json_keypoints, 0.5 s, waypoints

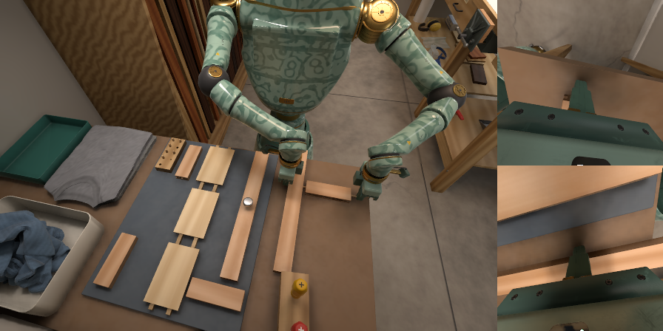R 469 56 817, 0 -1 -100, -100 1 0, 0. L 473 306 818, 1 1 -100, 100 0 1, 0. Base. Camera 966 69 1569, -57 -17 -80, -24 97 -3
{"right": {"points": [468.8, 56.9, 936.7, 478.6, 55.9, 816.7, 458.6, 56.1, 816.7]}, "left": {"points": [471.9, 304.6, 938.2, 483.5, 305.5, 818.3, 463.5, 305.5, 818.1]}, "base": [0.0, 0.0, 0.000]}

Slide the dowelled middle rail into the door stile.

{"right": {"points": [468.9, 63.1, 937.0, 478.8, 62.9, 817.0, 458.6, 63.1, 817.0]}, "left": {"points": [471.7, 289.7, 938.7, 483.2, 289.1, 818.9, 463.3, 289.1, 818.6]}, "base": [-0.1, 0.1, 0.000]}
